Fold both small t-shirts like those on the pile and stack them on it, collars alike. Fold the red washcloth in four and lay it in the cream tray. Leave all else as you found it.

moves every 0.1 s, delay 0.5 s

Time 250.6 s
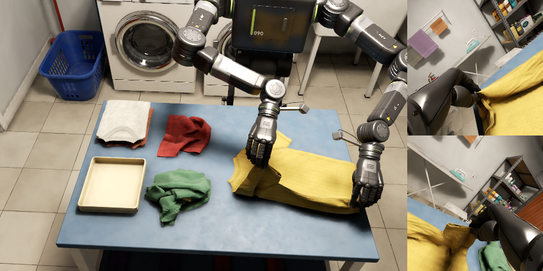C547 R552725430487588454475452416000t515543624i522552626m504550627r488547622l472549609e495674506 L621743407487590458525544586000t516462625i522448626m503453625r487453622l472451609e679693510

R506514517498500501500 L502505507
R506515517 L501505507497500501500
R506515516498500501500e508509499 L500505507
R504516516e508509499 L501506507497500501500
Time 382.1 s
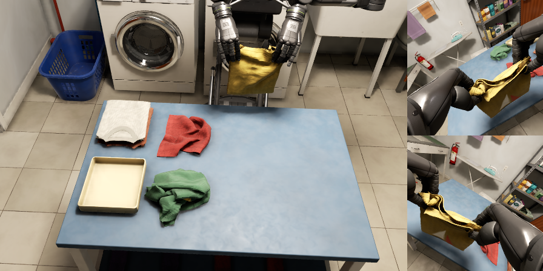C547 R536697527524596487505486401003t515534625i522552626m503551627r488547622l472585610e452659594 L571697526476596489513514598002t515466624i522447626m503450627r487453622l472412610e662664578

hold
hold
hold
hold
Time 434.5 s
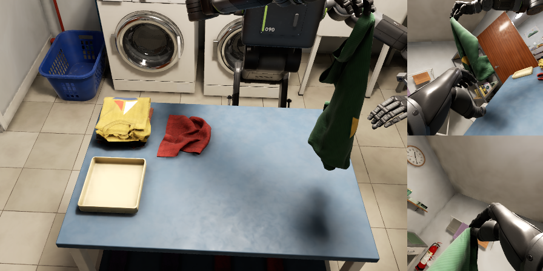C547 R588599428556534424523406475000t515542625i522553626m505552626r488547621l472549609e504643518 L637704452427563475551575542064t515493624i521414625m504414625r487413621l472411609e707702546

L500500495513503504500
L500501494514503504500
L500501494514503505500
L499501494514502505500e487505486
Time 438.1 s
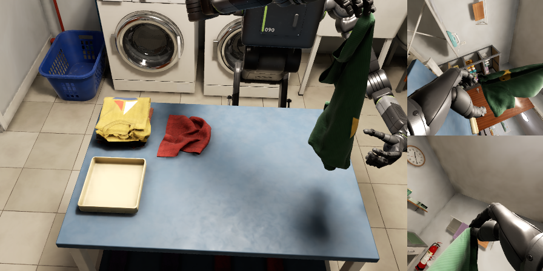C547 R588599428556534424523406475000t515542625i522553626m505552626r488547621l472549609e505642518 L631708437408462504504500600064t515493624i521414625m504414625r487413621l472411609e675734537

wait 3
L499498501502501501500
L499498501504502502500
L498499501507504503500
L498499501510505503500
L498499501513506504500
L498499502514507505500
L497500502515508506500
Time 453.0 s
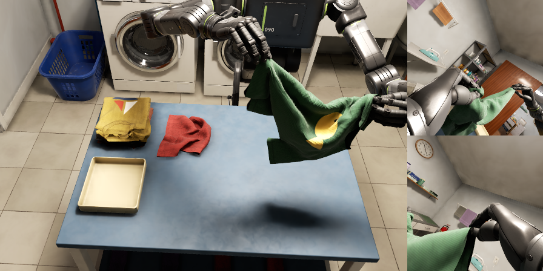C547 R539632433556548432532412465000t515542625i522553626m505552626r488547621l472549609e469667532 L612658428401499512511531595000t514455624i522447626m503450626r487452622l472452609e666708512

R489519503502499502500 L488476503487500486500
R489520504502499501500 L487476502487500486500
R489521504502499501500 L486477502487500487500
R489521504502499501500 L486476503487501487500
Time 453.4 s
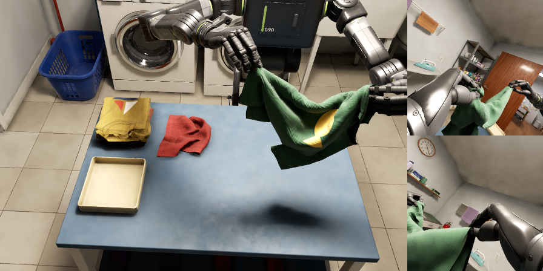C547 R535640434556550434534414463000t515542625i522553626m505552626r488547621l472549609e466671534 L609651428402518511518544588000t514454624i522447626m503450626r487452622l472452609e665699507

R490522504502499501500 L486475503487501487500
R489523504502500501500 L486474504487500487500t507458472
R490522504502500502500 L485476503487500487500
R491519503502499502500 L487478503489500488500
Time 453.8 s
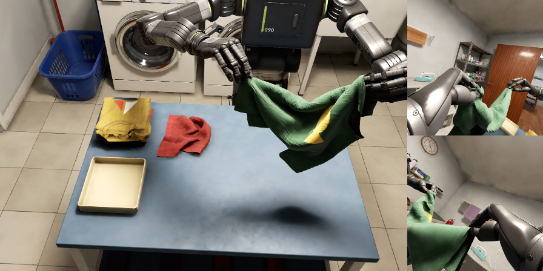C547 R530648435556553436536415461000t515542625i522553626m505552626r488547621l472549609e463677537 L604643428407537506528555579000t514454624i522447627m503450626r487452622l472452609e663688504

R493516503 L489481503491500490500
R494512502 L492486502493500493500
R497509502501500500500e498502503 L494490502494500495500
L498494502
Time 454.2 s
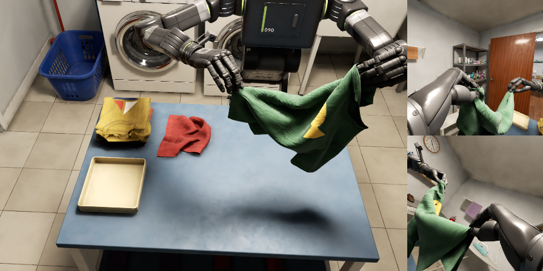C547 R525659436555556438538417459000t515542625i522553626m505552626r488547621l472549609e461682540 L597634429417555498540562567000t515453623i523446627m503450626r487452622l472452609e659676502

L500496502
R501499501
L502498501500500500500
L501499502
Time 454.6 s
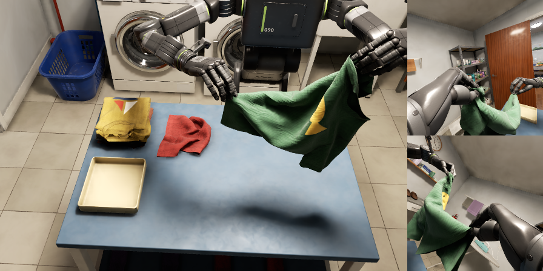C547 R523663436556557439538418458000t515542625i522553626m505552626r488547621l472549609e461685541 L594629429422562494546564562000t515453623i523446627m503450626r487452622l472452609e655668501

hold
hold
hold
hold
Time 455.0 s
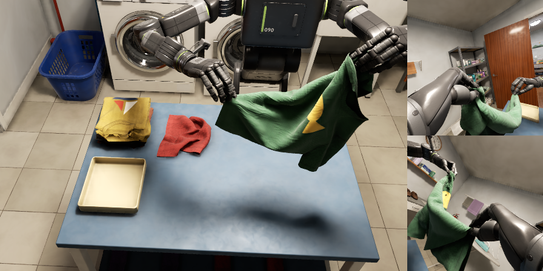C547 R523664436555557440538418458000t515542625i522553626m506552626r488547621l472549609e460685542 L594629429422563493546564561000t515453623i523446627m503450626r487452622l472452609e655668501

hold
hold
hold
hold
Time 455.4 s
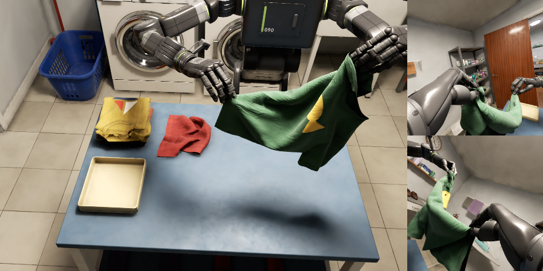C547 R523664436556557440538418458000t515542625i522553626m505552626r488547621l472549609e460685542 L594629429422563493546564561000t515453623i523446627m503450626r487452622l472452609e655668501

hold
hold
hold
hold
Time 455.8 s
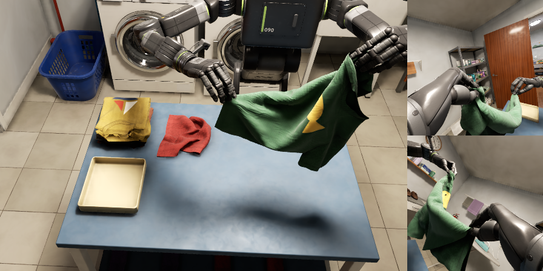C547 R523664436556557440538418458000t515542625i522553626m505552626r488547621l472549609e460685542 L594629429422563493546564561000t515453623i523446627m503450626r487452622l472452609e655668501

R503501501t507545471i497472485m500487492 L498496502499499499500
R504505502t504530484i498485493m499498497r499509502l497508502 L495493503498497498500
R506509502t501495498i500511500m500517500r499523503l499520503 L490489504498494496500e501492501
R506512502t501468500i500531500m502532501r499535501l499532501 L488487504498492495500e502489502
R507515502t501461501i499527499m501526501r500530499l502526499 L485484505497489494500t507460473
R507517503i499522498m501519499r501517498l501515498 L482482506496488493500
R506518504t500489499i500508498m501507499l502509498 L481483506496487492500
R504516505i500503500 L482482505496487491500
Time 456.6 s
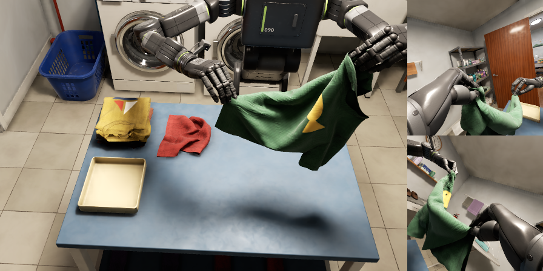C547 R524666436555557440538418458000t514544623i521556627m503556625r487557623l470558611e460686542 L592627429424565489546564562000t515452623i523446627m503450626r487452622l472452609e655667501

R502514505t500501500 L483484505496486491500
R502513505 L484486505496486492500
R502511506 L486489505496488493500
R501509506 L488491504497490493500
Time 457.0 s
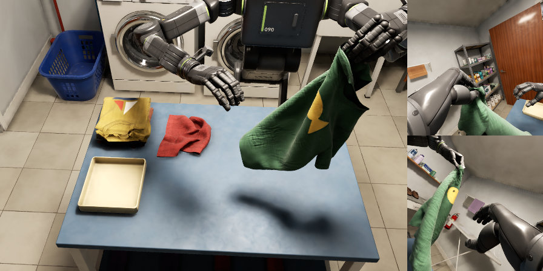C547 R526672437555557440538418458062t515508624i520584625m504584625r487586622l471584611e460689543 L586622430432570477542563565000t515452623i523446627m503450626r487452622l472452609e655661502

R499508508500499501500 L489492504498491494500
R496507510 L490492504499492495500
R494507512500498500500 L490492504499492495500
R492506514 L490493504499492495500
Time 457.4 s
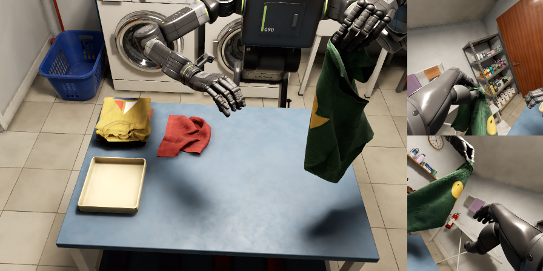C547 R527678438556557440538418458063t515508624i521586626m504585625r488586622l472588609e460693545 L580617431446575462537562569000t515452623i523445627m503451626r487452622l472452609e652654503

R490506516 L491494503499492495500
R488506518500499500500 L492494503499493495500
R487505519 L493494503499493495500
R485504521500498500500e490501521 L493495504499492495500
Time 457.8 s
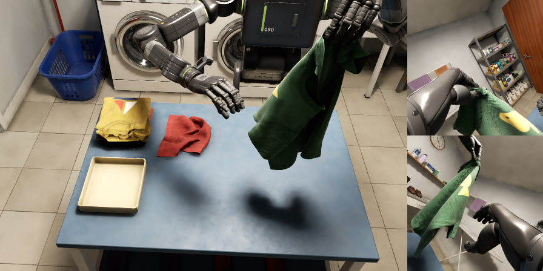C547 R526682441556558440539418458062t515508624i521586626m504585625r488586622l472588609e459695548 L576614432456578455534561572000t515451623i523445627m503451626r487452622l472452609e647648504

R483503522 L494496503499492495500
R482503523 L494496503499493496500
R483502521500499501500 L496496503499493496500
R485501519 L498498502500494497500
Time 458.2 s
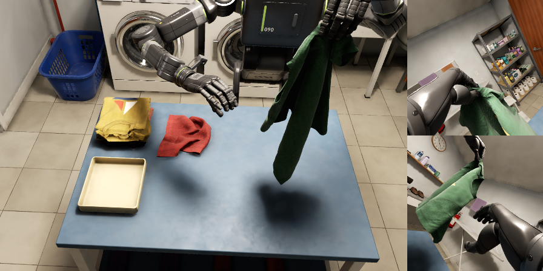C547 R520685448557557441539418459062t515508624i521586626m504585625r488586622l472588609e456698554 L572612432468580450531559575000t515451623i523445627m503451626r487452622l472452609e642643506

R488499514500499500500 L500498502500495497500
R492499511 L500499502500497498500
R496498506500499500500
hold
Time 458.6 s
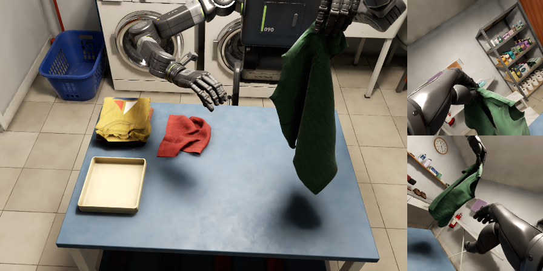C547 R513686457558557442540418459062t515508624i521586626m504585625r488586622l472588609e452698564 L569611433478581446526558577000t515451623i523444627m503451626r487452622l472452609e637639507

R501498501
hold
hold
hold
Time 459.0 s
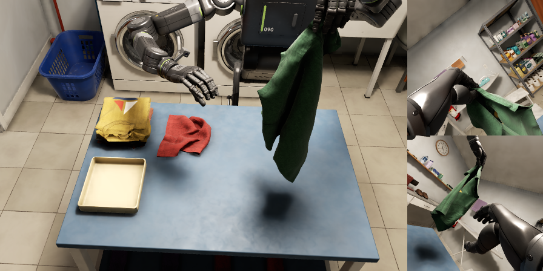C547 R509686461558557442541418460062t515508624i521586626m504585625r488586622l472588609e450697569 L569611433483582445524557578000t515451623i523444627m503451626r487452622l472452609e635638508

L502499501
R503499501 L503499501
L504499501
hold
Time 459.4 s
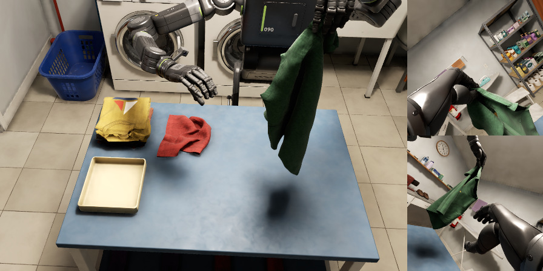C547 R509686461558557443541418460062t515508624i521586626m504585625r488586622l472588609e450697568 L569611433483582445524557578000t515451623i523444627m503451626r487452622l472452609e635638508

R502498500
hold
hold
hold
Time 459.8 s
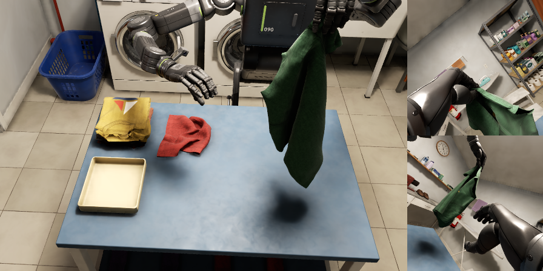C547 R509686461559557443541418460062t515508624i521586626m504585625r488586622l472588609e450697568 L569611433483582445524557578000t516451623i523444627m503451626r487452622l472452609e635638508

hold
hold
hold
hold
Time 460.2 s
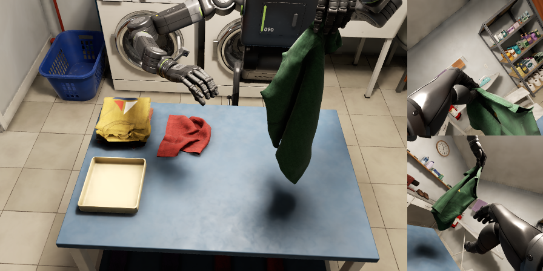C547 R510686461558557443541418460062t515508624i521586626m504585625r488586622l472588609e450697568 L569611433483582445524557578000t516451623i523444627m503451626r487452622l472452609e635638508

hold
hold
hold
hold
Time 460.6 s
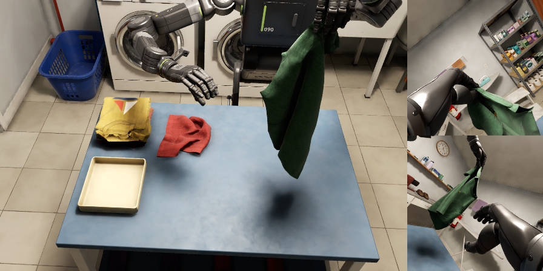C547 R510686461558557443541418460062t515508624i521586626m504585625r488586622l472588609e450697568 L569611433483582445524557578000t516450623i523444627m503451626r487452622l472452609e635638508

hold
hold
hold
hold
